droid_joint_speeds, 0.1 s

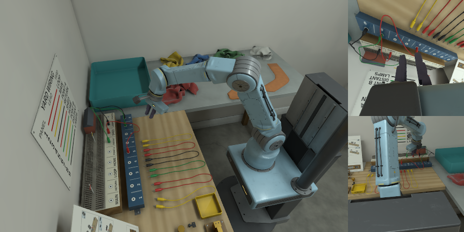R joints -7 26 -41 96 23 60 75, 583 -182 176, 38 5 -92, -57 79 -20, 17. Torso joints 450. Base. Camera 620 565 865, -15 -71 -69, -98 20 0

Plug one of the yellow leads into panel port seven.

[0.18, -0.09, 0.18, 0.60, 1.29, -0.67, 0.13, 0.76, 0.000, 0.000, 0.000, 0.00]
